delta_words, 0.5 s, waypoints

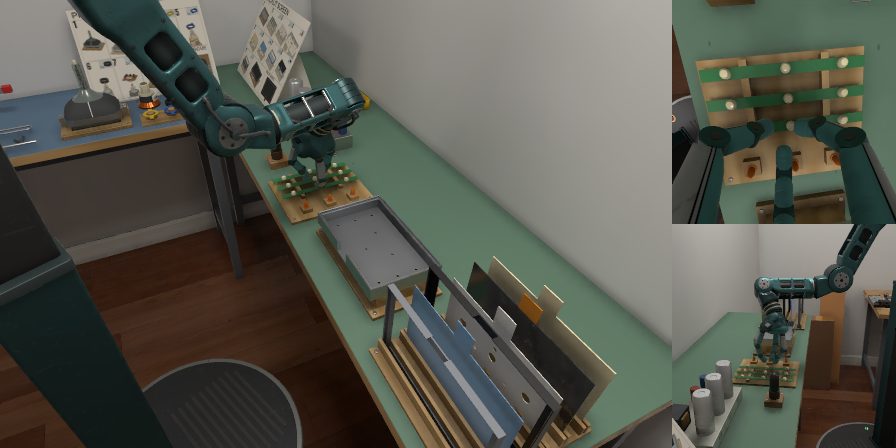R -53 594 891, 1 98 22, 98 4 -19, 26, tips 0 -21 152, 18 11 152, -18 11 152. Base. Camera 643, -1 64 77, 100 1 0

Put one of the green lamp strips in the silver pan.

R right 8 down 9 away 11 tipnear 5 tipleft 4 open 1t500500500i500500500m500500500
